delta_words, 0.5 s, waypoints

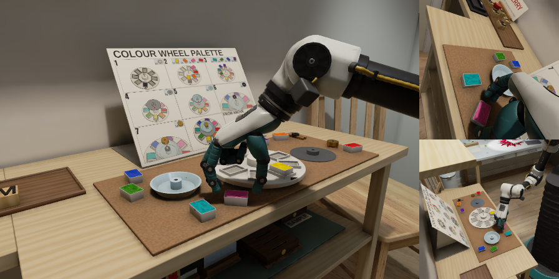R 44 217 450, 0 100 0, -99 0 17, 52, tips 15 14 125, 24 80 125, 7 81 125, -10 41 66, -21 39 59. Base. Camera 256, 0 29 96, 100 1 0

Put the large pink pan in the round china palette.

R down 13 tipaway 0 close 1t500502500i500498500m500498500l500500500
